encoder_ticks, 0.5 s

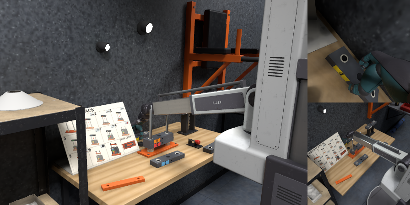R joints 1 75 290 3 -38 -21, 901 -3 17, 2 -17 -99, 97 26 -3, 48, tips 16 10 123, 24 75 123, 7 71 123, -8 29 64, -17 30 58. Torso joints 699. Base. Camera -400 883 586, 77 -60 -21, -61 -79 2
2059,2901,290,2080,1611,1809,48,16,10,123,24,75,123,7,71,123,-8,29,64,-17,30,58,699,0,0,2048

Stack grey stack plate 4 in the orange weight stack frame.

2059,2917,280,2080,1596,1809,33,15,42,114,22,56,119,6,53,116,-9,30,63,-16,31,57,700,0,0,2048
